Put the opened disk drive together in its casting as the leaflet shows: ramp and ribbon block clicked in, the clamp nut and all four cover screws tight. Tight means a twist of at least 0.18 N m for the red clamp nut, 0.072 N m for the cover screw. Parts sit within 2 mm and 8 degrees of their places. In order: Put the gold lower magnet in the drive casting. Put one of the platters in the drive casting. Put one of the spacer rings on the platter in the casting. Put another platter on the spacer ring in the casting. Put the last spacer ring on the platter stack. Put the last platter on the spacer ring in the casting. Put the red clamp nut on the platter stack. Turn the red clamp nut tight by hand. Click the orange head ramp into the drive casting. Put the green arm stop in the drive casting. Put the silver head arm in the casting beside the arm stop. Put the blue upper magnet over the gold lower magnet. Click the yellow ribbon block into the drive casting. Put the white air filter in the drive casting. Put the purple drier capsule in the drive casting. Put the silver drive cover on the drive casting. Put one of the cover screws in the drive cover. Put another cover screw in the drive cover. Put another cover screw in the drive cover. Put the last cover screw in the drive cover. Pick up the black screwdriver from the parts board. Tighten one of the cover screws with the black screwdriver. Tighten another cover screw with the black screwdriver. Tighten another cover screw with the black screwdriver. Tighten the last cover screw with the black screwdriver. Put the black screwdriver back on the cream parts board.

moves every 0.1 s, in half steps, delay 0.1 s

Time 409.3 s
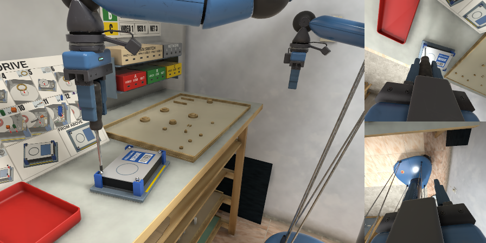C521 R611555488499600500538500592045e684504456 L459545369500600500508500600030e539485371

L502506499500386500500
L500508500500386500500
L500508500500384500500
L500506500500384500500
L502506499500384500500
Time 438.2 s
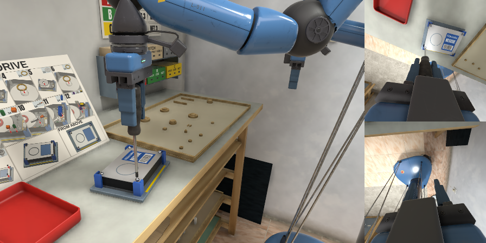C521 R611555488499600500538500592045e684504456 L480545363500600500514500599030e559501369

L502508499501384502500
L500506500501384502500
L500506500500386500500
L500506500500386500500
L502508499500384500500
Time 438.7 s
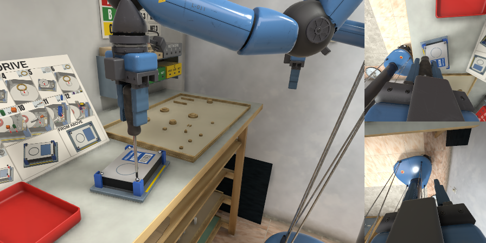C521 R611555488499600500538500592045e684504456 L481545363500600500418500558030e559502369

L502508499500384500500
L500506500500386500500
L500506500500386500500
L501508502500392500500
L500512500500434500500
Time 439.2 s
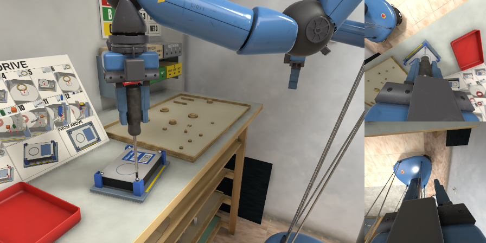C521 R611555488499600500538500592045e684504456 L481545363501600500411500455030e559501369

L500514500500478500500
L502514499
L502516499501508502500
L500516500500548500500
L500514500500592500500
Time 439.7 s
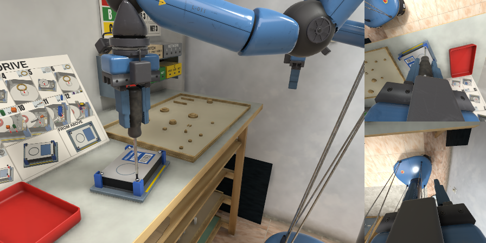C521 R611555488499600500538500592045e684504456 L481546363500600500417500444030e559502369

L500514500500612500500
L500514500500616500500
L500514500499616498500
L500514500500616500500
L500514500500618500500
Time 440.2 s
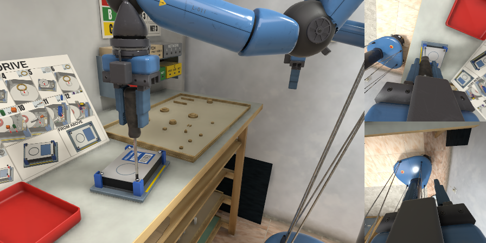C521 R611555488499600500539500592045e684504456 L481546363500600500410500543030e559502369

L500514500500618500500
L500514500499616498500
L500514500499616498500
L500514500500618500500
L500514500500618500500
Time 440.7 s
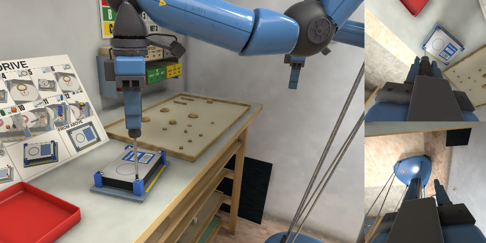C521 R611555488499600500539500592045e684504456 L481546363500600500497500600030e559502369

L500514500500616500500
L500514500500616500500
L500514500500618500500
L500514500500618500500
L500514500500616500500
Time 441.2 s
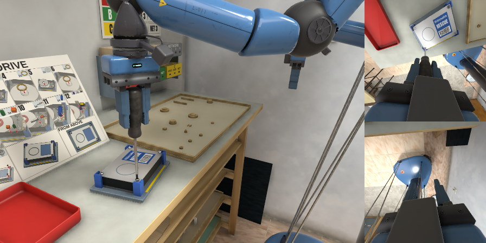C521 R611555488499600500538500592045e684504456 L481546363500600500588500548030e559502369

L500514500500616500500
L500514500500618500500
L500514500500618500500
L500514500500616500500
L500514500500608500500
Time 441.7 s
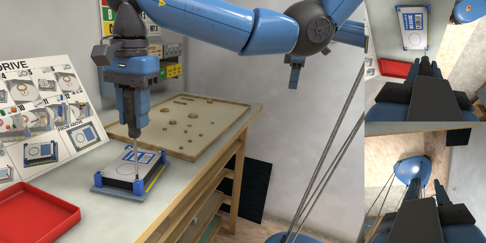C521 R611555488499600500538500592045e684504456 L481546363500600500583500444030e559501369

L500514500500568500500
L500514500500526500500
hold
hold
L500506500
L500500500500492500500
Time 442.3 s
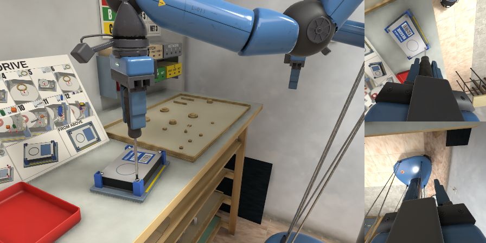C521 R611555488499600500538500592045e684504456 L481546363500600500554500416030e559501369

L500498500500452500500
L500502500500410500500
L501504502500390500500
L501506502500386500500
L500506500500384500500
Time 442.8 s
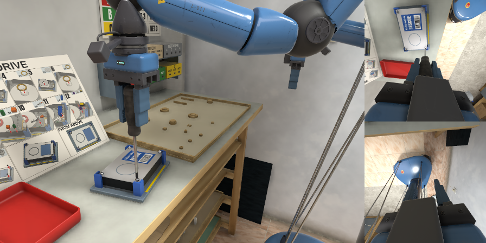C521 R611554488499600500538500592045e684504456 L481545363500600500591500458030e559502369

L500508500500384500500
L500508500500386500500
L500508500500386500500
L500506500500384500500
L502506499500384500500
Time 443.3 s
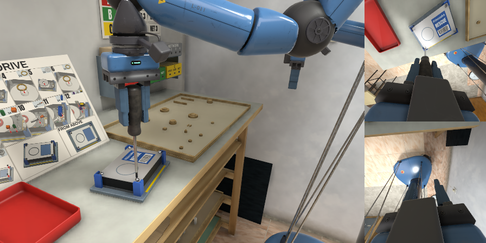C521 R611555488499600500538500592045e684504456 L480545363500600500579500562030e559502369

L502506499500386500500
L500508500500384500500
L499508498500384500500
L499506498500386500500
L500506500501386502500
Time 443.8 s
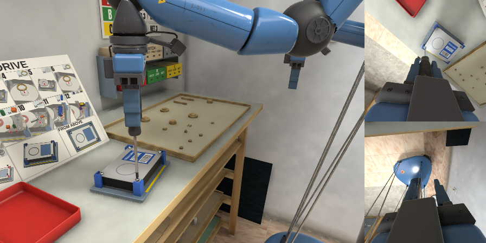C521 R611555488499600500538500592045e684504456 L481545363500600500481500598030e559502369

L500506500501384502500
L502508499500384500500
L502506499500386500500
L501506502500386500500
L501508502500386500500
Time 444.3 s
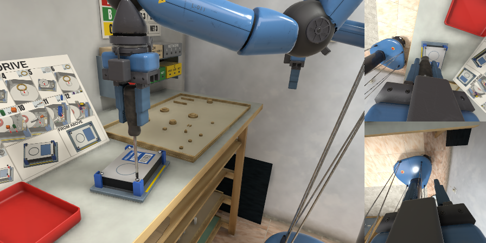C521 R611555488499600500538500592045e684504456 L481545363500600499404500528030e559502369

L500508500500384500500
L502508499500392500500
L502510499500434500500
L500514500500476500500
L500516500
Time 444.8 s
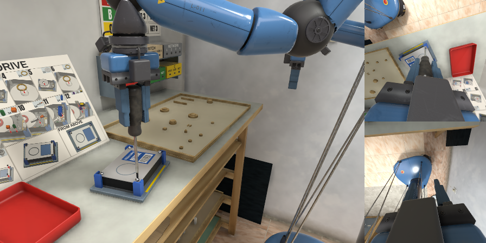C521 R611555488499600500538500592045e684504456 L481545363501600500421500439030e559501369

L500516500500508500500
L500516500500550500500
L500516500500594500500
L500514500500612500500
L500514500500616500500
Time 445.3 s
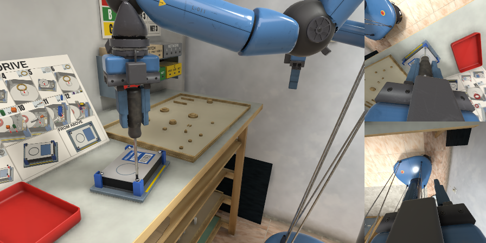C521 R611555488499600500538500592045e684504456 L481546363500600499405500469030e559501369

L500514500500616500500
L500514500500616500500
L500514500500618500500
L500514500500618500500
L500514500499616498500
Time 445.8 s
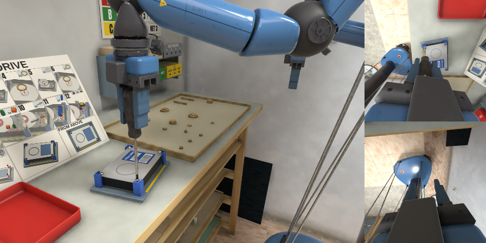C521 R611555488499600500538500592045e684504456 L481546363499600500429500570030e560502369

L500514500499616498500
L500514500500618500500
L500514500500618500500
L500514500500618500500
L500514500500616500500
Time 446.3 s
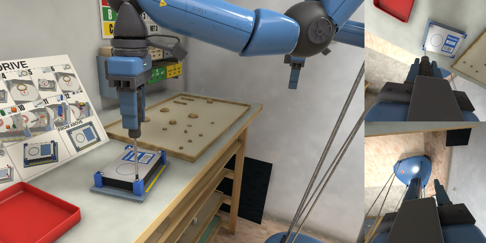C521 R611555488499600500538500592045e684504456 L481546363499600500530500595030e559502369

L500514500500616500500
L500514500500618500500
L500514500500618500500
L500514500500616500500
L500514500500616500500
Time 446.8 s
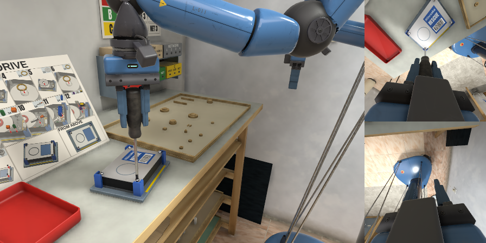C521 R611555488499600500538500592045e684504456 L481546363500600500599500517030e559502369

L500514500500618500500
L500514500500618500500
L500514500500608500500
L500514500500568500500
L500514500500526500500
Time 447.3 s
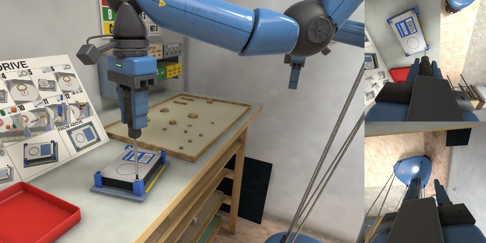C521 R611555488499600500538500592045e684504456 L481546363500600500563500422030e559502369

hold
hold
L500506500
L500500500500492500500
L500498500500452500500
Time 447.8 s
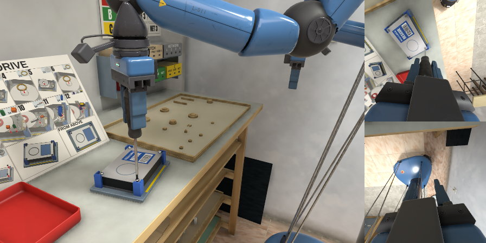C521 R611555488499600500538500592045e684504456 L481546363500600500554500416030e559502369

L500502500500410500500
L501504502500390500500
L501506502500386500500
L500506500500384500500
L500508500500384500500
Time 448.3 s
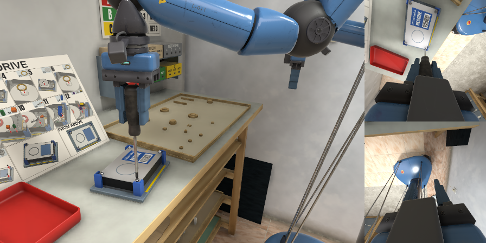C521 R611554488499600500538500592045e684504456 L481545363500600500599500490030e559502369

L500508500500384500500
L500508500500384500500
L500506500500386500500
L500506500500386500500
L500506500500386500500
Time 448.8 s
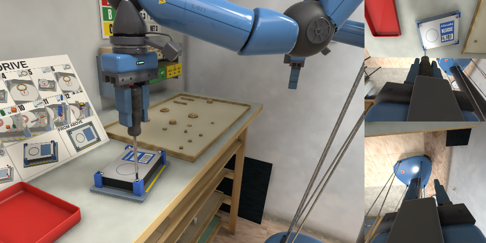C521 R611555488499600500538500592045e684504456 L481545363500600500555500584030e559502369

L500506500500384500500
L500508500500384500500
L501508497501384502500
L501506497501384502500
L502506499500386500500
